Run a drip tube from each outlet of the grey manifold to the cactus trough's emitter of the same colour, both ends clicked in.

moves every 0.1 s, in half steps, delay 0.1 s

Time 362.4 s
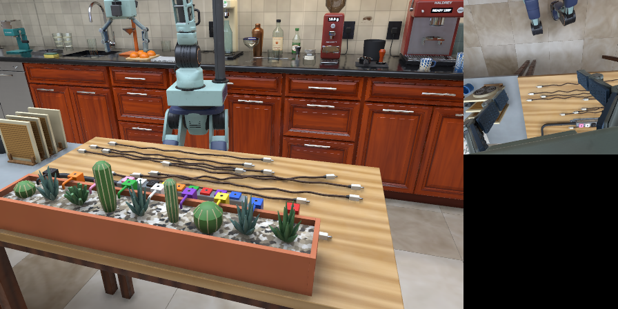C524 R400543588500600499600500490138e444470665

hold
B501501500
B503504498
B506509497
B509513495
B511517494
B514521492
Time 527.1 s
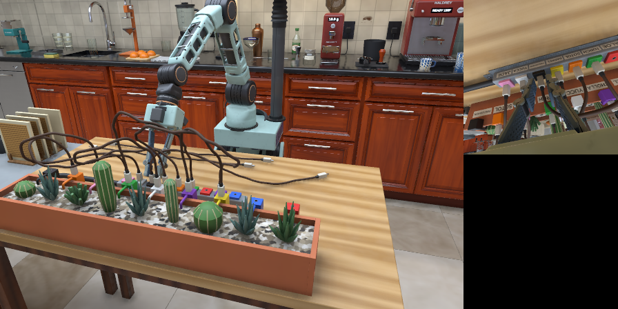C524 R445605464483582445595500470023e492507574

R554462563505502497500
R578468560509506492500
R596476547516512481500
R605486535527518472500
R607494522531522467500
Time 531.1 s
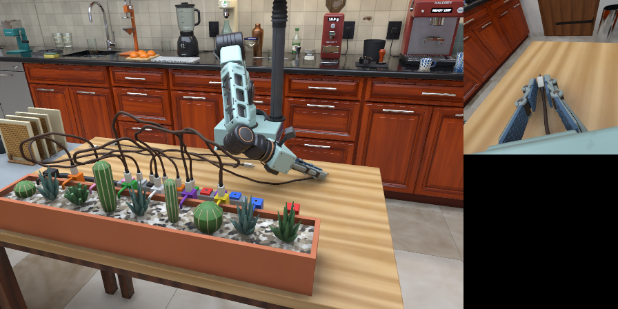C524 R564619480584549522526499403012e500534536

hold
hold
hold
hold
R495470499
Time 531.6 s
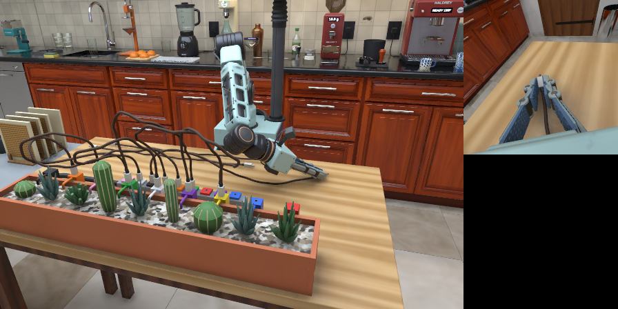C524 R564619480584549522526499403012e500534536

R485438498
R470412497495498503500
R453404496490494503500
R430410493483490506500
R407424493476488507500
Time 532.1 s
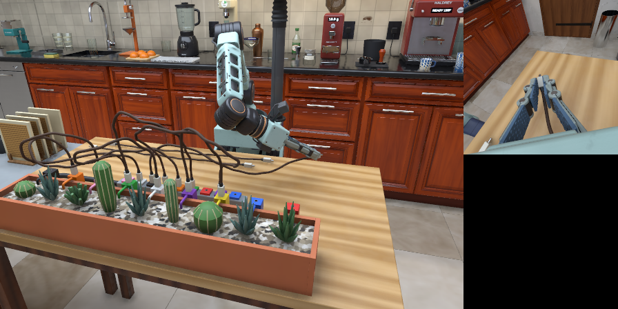C524 R553597478582554521530492405012e498525545

R391448493473488509500
R383470491472488512500
R378482492472488512500
R375488494472488515500
R375490494471490518500
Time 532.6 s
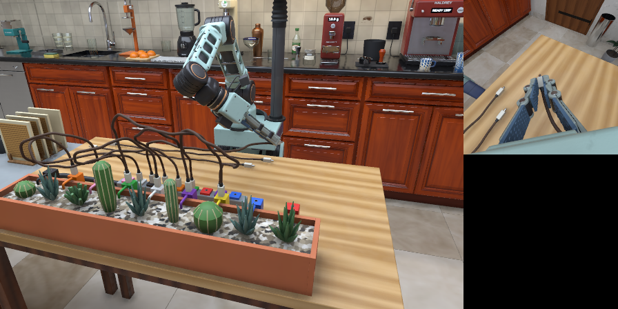C524 R520588476573567513542471414012e489522550

R376490495471492518500
R374490497470492520500
R376490495471492522500
R374490497472492524500
R377490497473492525500
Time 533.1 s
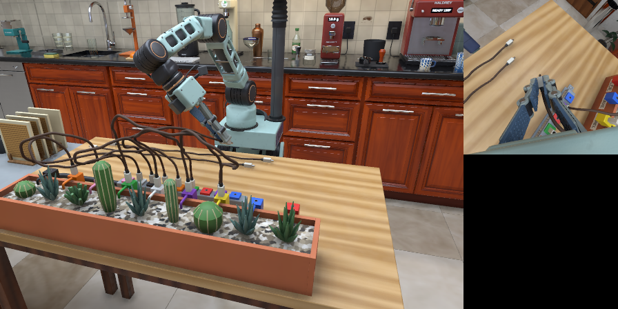C524 R489585474560580499554459426012e483521555

R377490497473492528500
R374490497472492531500
R375490498472492531500
R374490497474492534500
R380492498475492536500
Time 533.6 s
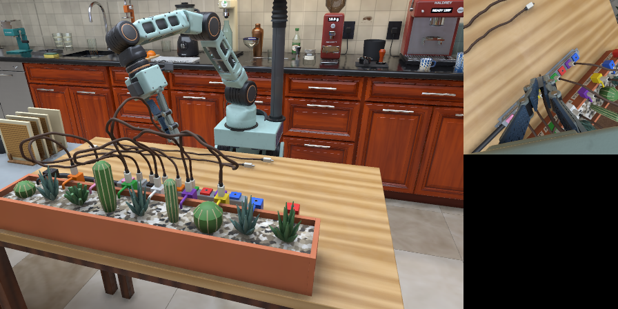C524 R455582473538590481570458442012e477519560

R377492497474492539500
R378492499474490539500
R381496497477490539500
R381498497478490541500
R381496497476488542500
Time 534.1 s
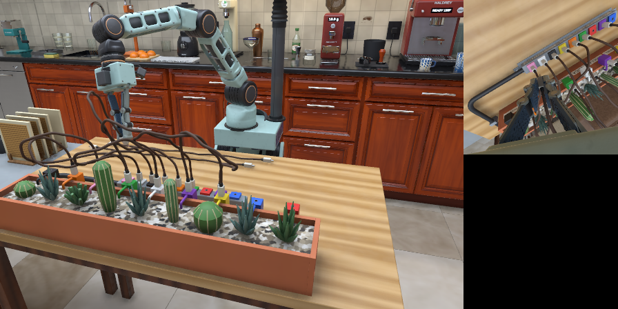C524 R422581472508592462587475458012e474518565

R379500493478488541500
R381504488481490537500
R387512472485492530500
R401518459491494520500
R425526449
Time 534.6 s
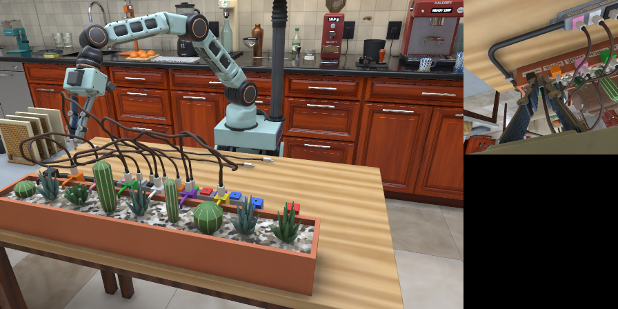C524 R388582467484583446595499470012e463524565

R449528447498500504500
R474524453497500502500
R488518465
R496508481
R499502494
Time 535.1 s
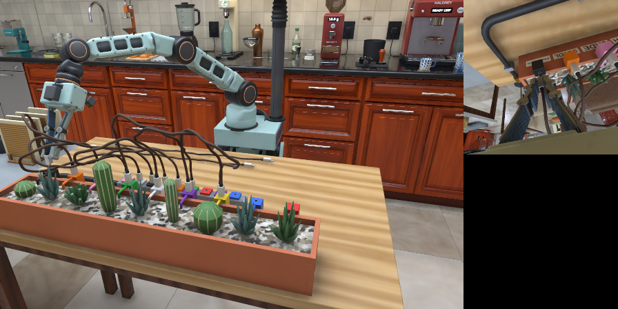C524 R380587456483582445596500471012e455538556

hold
hold
R499504498
R498510497
R499514498
R500512500
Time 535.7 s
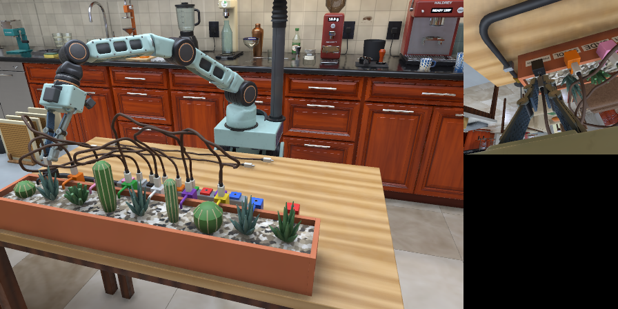C524 R380588456483581445596500470012e455539556

R500506500
hold
hold
R500518500501500497500
R500532500502500496500
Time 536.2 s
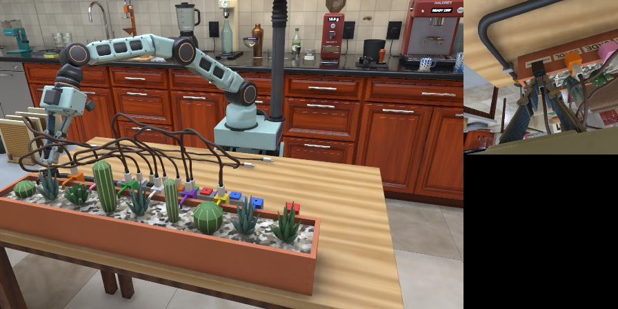C524 R380590456483581444596500471012e455539556

R500548500506500494500
R499560498509500495500
R499570498510500494500
R499568498
R499570498512500493500
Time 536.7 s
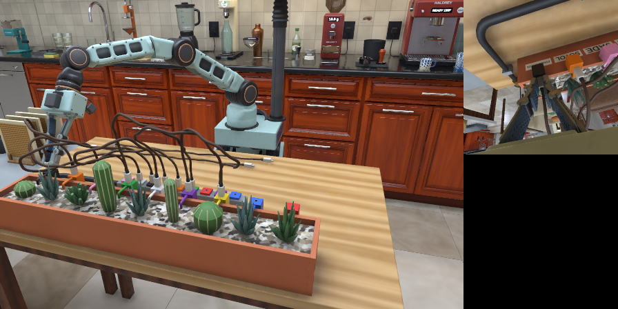C524 R380592456483581444596499471012e454540556

R499566498
R499546498509500495500
R500524500504500500500
R500508500503500501500
R500496500503500501500
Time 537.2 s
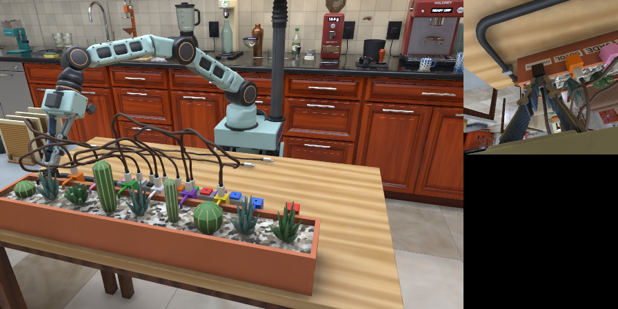C524 R380592456483581443596500471012e455538556

R500494500500500500500
R500494500
hold
hold
R500494500500500500511
hold
